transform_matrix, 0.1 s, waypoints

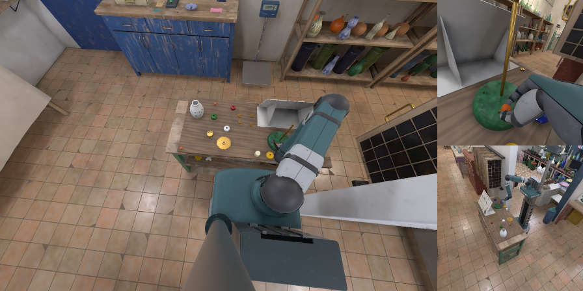R 442 -194 83, 46 21 -86, 42 -91 0, 7, tips 15 31 124, 15 62 125, 7 45 63. Base. Head 5 67. Camera -2 178 1014, 40 4 -92, 9 -100 0
matrix: 0.785 0.419 0.456 0.442 0.363 -0.908 0.210 -0.194 0.502 0.001 -0.865 0.083; gripper: 0.007; thumb: 0.015 0.031 0.124; index: 0.015 0.062 0.125; middle: 0.007 0.045 0.063
base: 0.000 0.000 0.000
head: 0.090 1.162

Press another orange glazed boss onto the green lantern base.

matrix: 0.788 0.415 0.455 0.457 0.359 -0.910 0.208 -0.191 0.500 0.000 -0.866 0.073; gripper: 0.000; thumb: 0.017 0.049 0.118; index: 0.018 0.044 0.119
